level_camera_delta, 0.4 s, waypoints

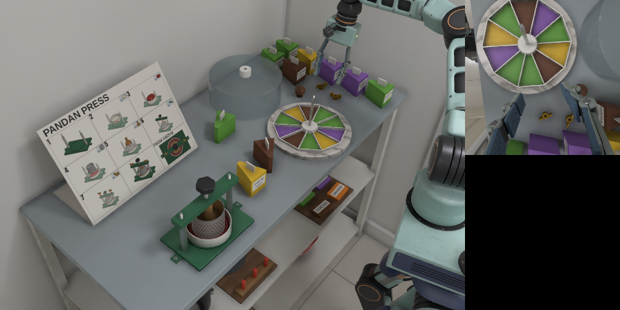R 314 926 1354, -16 98 -7, -85 -10 51, 66. Base. Camera 1941, 0 69 72, 100 0 0

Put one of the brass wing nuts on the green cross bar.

R554600580509486483500 B500500500
